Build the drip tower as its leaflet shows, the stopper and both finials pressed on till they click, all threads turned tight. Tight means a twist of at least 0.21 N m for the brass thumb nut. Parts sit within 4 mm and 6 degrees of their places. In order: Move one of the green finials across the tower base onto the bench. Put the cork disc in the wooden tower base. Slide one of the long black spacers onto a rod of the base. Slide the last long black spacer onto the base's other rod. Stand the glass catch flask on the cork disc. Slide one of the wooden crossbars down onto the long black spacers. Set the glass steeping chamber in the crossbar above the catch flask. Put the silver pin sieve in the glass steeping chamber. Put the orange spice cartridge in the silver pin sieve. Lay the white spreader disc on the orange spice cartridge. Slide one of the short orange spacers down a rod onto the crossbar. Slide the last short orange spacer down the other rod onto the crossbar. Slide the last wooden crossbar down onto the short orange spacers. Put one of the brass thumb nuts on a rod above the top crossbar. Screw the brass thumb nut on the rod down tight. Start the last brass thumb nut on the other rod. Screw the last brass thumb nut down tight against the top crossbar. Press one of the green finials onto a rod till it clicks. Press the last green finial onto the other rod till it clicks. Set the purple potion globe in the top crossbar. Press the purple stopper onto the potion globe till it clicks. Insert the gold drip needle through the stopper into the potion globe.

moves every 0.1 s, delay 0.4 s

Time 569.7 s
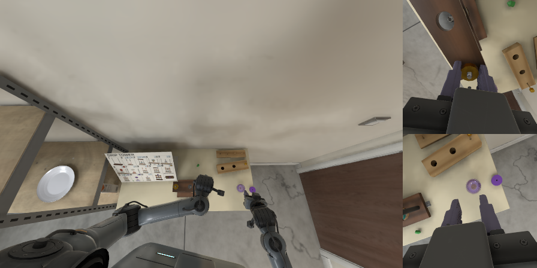C567 R567712251508591541598500482033e577636142 L504712260500600500538500592030e430656227 E511566

L501500499500453500500e500500499
L501500500500490500500
L500500499500531500500
L500500499500550500500
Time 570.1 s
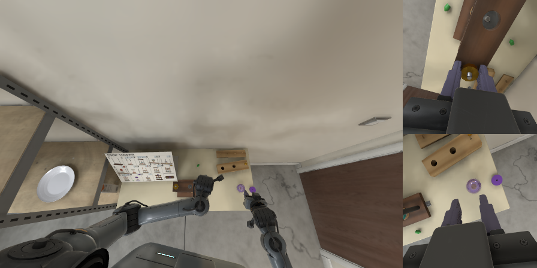C567 R567712251508591541598500482033e577636142 L504712260500600501460499592030e429656227 E511566

L500500499500553500500
L500500499500553500500
L500500499500553500500
L500500499500553500500
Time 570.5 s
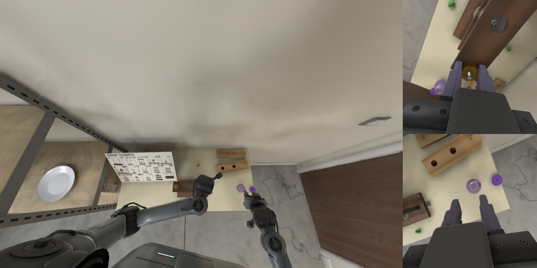C567 R567712251508591541598500482033e577636142 L504712260500600501483499599027e428657224 E511566

L500500499500554500500
L500500499499554500500
L500500499499553500500
L499500499500553500500
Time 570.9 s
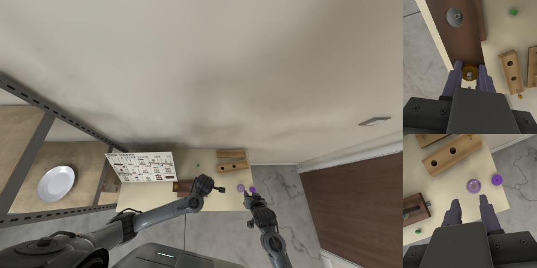C567 R567712251508591541598500482033e577636142 L504713260500600500559499581027e426657219 E511566

L499500499500552500500
L499500499500552500500
L499500499500552501500
L499500499500552501500
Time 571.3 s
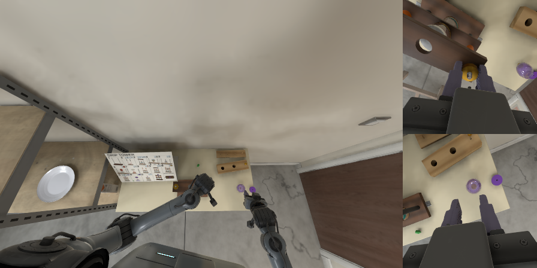C567 R567712251508591541598500482033e577636142 L504713260501600500597499523027e426657215 E511566

L499500499500553500500
L499500499500553501500
L499500499500552501500
L499500499500552501500
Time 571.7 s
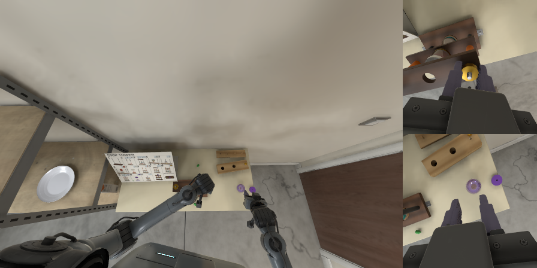C567 R567712251508591541598500482033e577636142 L504713260500600500579500438027e427657211 E511566

L499500500500553501500
L499500500500552501500
L499500500500552501500
L499500500500552501500
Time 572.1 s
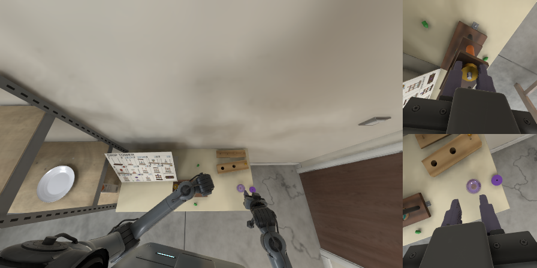C567 R567712251508591541598500482033e577636142 L504713260500600500520500402027e429657210 E511566

L499500500500552501500
L499500500500553500500
L499500500500553500500
L499500500500552501500
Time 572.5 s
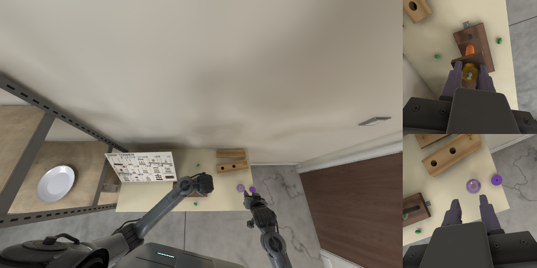C567 R567712251508591541598500482033e577636142 L504713260500600500436500423027e434657209 E511566

L500500500500552500500
L500500500500552500500e507500501
L500500500500552500500e501501501
L500500500500553500500e500501501
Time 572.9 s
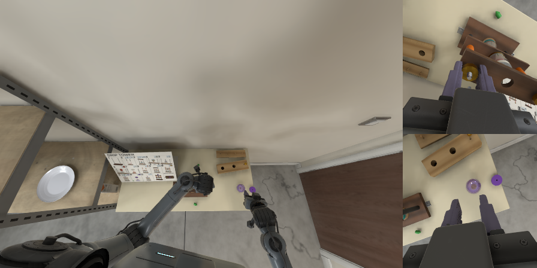C567 R567712251508591541598500482033e577636142 L504713260500600500400500493027e439657209 E511566

L500500500500553500500e500500501
L500500500500552500500
L500500499500549500500e501501500
L500500499500530500500
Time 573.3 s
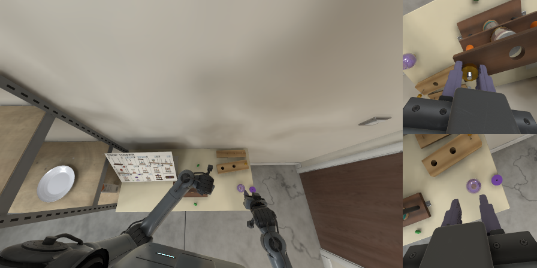C567 R567712251508591541598500482033e577636142 L504713260500600500419500559027e441656209 E511566

L500500499500511500500
hold
hold
L500500499500500500515
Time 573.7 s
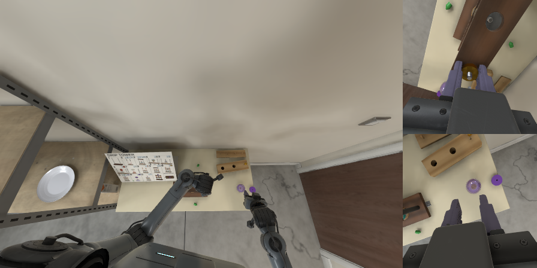C567 R567712251508591541598500482033e577636142 L504713260500600500482500598027e442656209 E511566

hold
hold
hold
hold
L500500501
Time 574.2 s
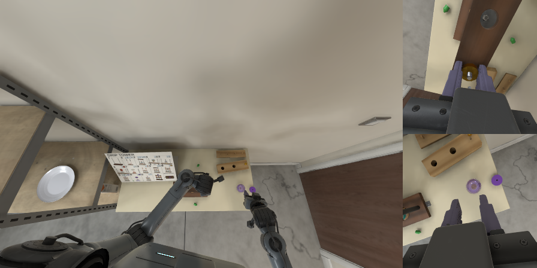C567 R567712251508591541598500482033e577636142 L504713260500600500484500599027e442656209 E511566

L500500501500496500500
L500500500500478500500
L500499500500458500500
L500500500500449500500
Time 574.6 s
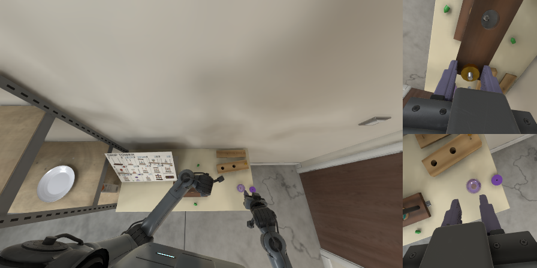C567 R567712251508591541598500482033e577636142 L504713259500600500484500599042e442656209 E511566

L500500500501447500500
L500499500501447500500
L500499500500448500500
L500500500500448500500
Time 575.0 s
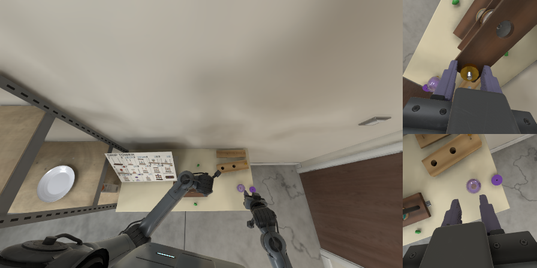C567 R567712251508591541598500482033e577636142 L504713259500600500436500577042e438657209 E511566

L500500500501448500500
L499500501501448500500
L500500500500448499500
L500500500500448499500
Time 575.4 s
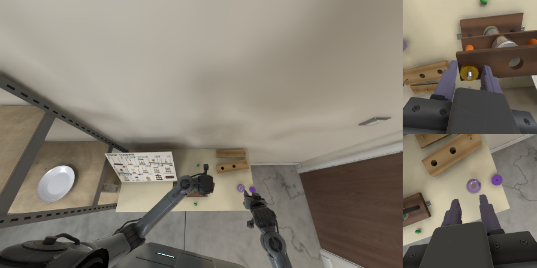C567 R567712251508591541598500482033e577636142 L504712259499600500401499517042e434657209 E511566

L500500500500448500500
L500500500500448501500
L500500500500448500500
L500500499500448500500
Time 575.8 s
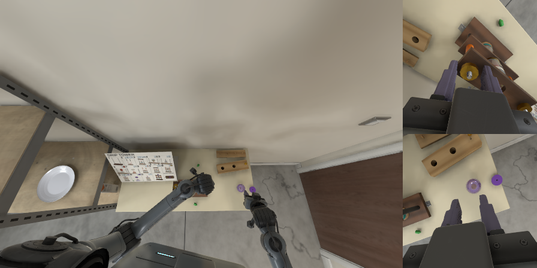C567 R567712251508591541598500482033e577636142 L504713260500600500419500441042e430657210 E511566

L500500500500447500500
L500500500500447500500
L499500500500448500500
L499500500500448500500
